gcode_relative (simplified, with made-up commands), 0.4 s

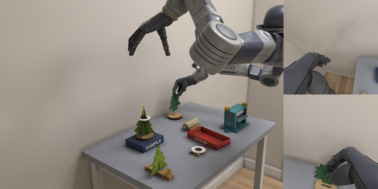R 661 -254 123, 19 56 -81, 97 -22 8, 0, tips 15 40 125, 24 53 126, 6 53 126, -11 43 56, -22 42 51. L 460 308 473, 14 -8 -99, -86 -51 -8, 96, tips 15 12 123, 21 -106 124, 4 -106 125, -13 -107 122, -28 -104 102. Base. Camera -92 1168 652, 54 -78 -31, -83 -56 -4

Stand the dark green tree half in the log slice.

T1 G91 G1 X0.2 Y-0.3 Z-3.8
T2 G91 G1 X-0.1 Y0.2 Z-0.5
